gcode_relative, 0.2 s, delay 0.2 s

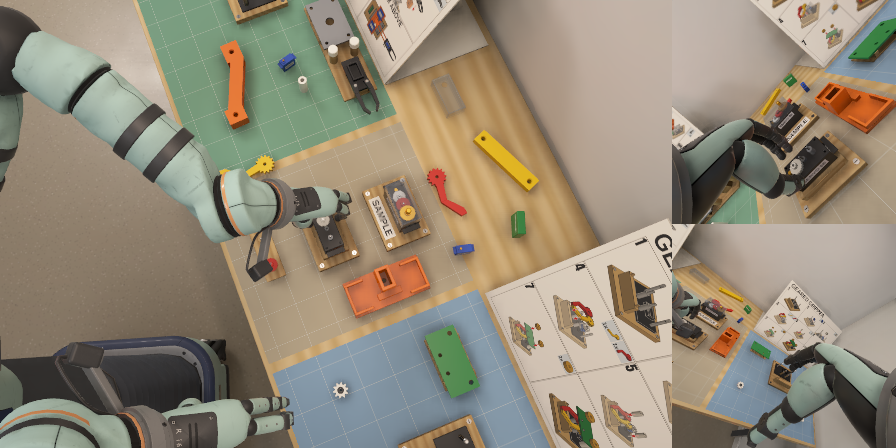R 459 88 1100, 0 0 -100, 100 0 0, 81, tips 13 -10 103, 18 89 104, 3 89 105. L 552 333 886, 3 1 -100, -95 -30 -3, 31, tips 13 -18 104, 20 -61 105, 5 -61 105. Base. Camera 581 143 1680, -1 22 -98, 100 -7 -3

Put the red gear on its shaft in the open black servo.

T2 G91 G1 X-32.2 Y-20.8 Z5.2 A0.0 B0.0 C0.0 S30.6
